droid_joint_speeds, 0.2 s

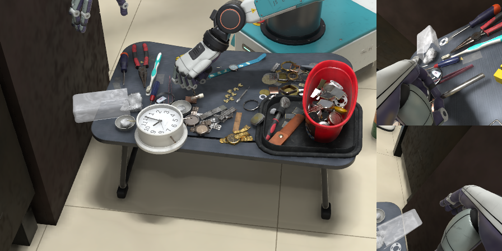R joints 97 14 -123 86 -143 55 -75, 625 2 232, 0 0 -100, 100 0 0, 93, tips 15 -10 122, 21 103 119, 4 105 123, -13 105 119, -28 101 98. L joints 20 27 -46 82 -2 -35 40, 465 121 23, 0 0 -100, -96 27 0, 0, tips 17 -41 103, 20 -54 102, 7 -32 76, -8 -28 69, -17 -30 59. Torso joints 157. Camera 1129 1100 984, -41 -61 -68, -81 58 -4

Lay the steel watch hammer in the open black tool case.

[0.00, 0.00, 0.00, 0.00, 0.00, 0.00, 0.00, 0.00, 0.000, 0.000, 0.000, 0.000, 0.000, 0.000, 0.000, 0.000, 0.000, 0.000, 0.000, 0.000, 0.000, 0.000, 0.000, -0.02, 0.07, 0.01, 0.20, 0.05, -0.13, -0.02, 1.00, 0.000, 0.000, 0.000, 0.000, 0.000, 0.000, 0.000, 0.004, -0.012, 0.000, -0.002, -0.012, 0.000, 0.000, 0.000, 0.000]
